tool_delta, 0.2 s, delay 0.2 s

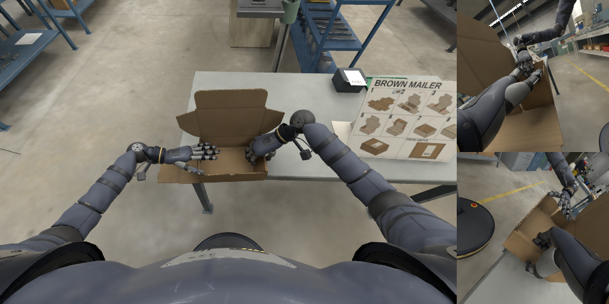R 124 608 330, 0 100 1, -99 0 -16, 29, tips 16 29 123, 21 71 125, 4 74 125, -12 81 122, -27 73 109. L -111 618 296, 58 80 -16, -81 54 -23, 48, tips 69 -88 86, 34 -146 93, 5 -156 99, -23 -148 94, -49 -125 80. Base. Head 0 59. Camera 1440, 0 85 52, 100 0 0

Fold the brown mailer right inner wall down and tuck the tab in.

R499495505505501500480t501511498i500492499m500496500r500497500l500497500 L499505507499502498503t499503504i499500501m500499499r500500500l499501498 B500500500 E500500
